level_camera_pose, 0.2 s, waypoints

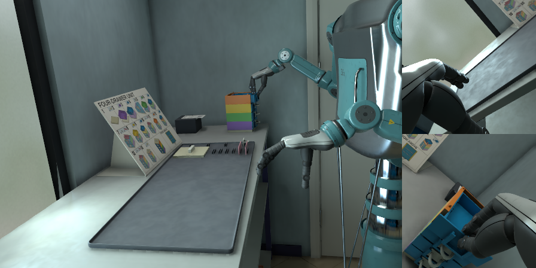R 248 208 1575, -20 98 7, -91 -22 35, 0, tips 15 40 124, 21 51 126, 3 52 125. L 170 302 741, -42 91 1, 91 42 -3, 96, tips 15 12 123, 21 -106 124, 4 -106 125. Base. Camera 1184, -2 23 97, 100 9 0
R562552644480598507409478535000t500500500i500500500m500500500 L542575435458591501591542497096t500500500i500500500m500500500 B500500500

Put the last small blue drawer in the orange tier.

R560552644479597507409478535000t506537478i497468481m503486492 L543575435
